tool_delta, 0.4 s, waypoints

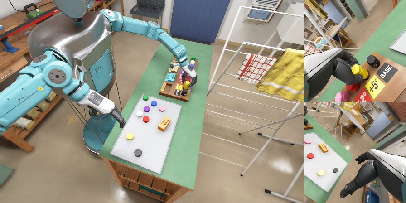R -143 490 307, 0 100 0, 95 0 -32, 96, tips 15 -12 123, 21 106 124, 4 106 125. L 270 719 743, 0 100 -1, -87 1 49, 27, tips 15 -24 124, 24 -66 126, 7 -66 125. Base. Camera 797, 3 78 63, 100 -4 0

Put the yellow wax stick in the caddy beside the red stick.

R500500500 L500501504501501500485t503474492i498515495m499511496
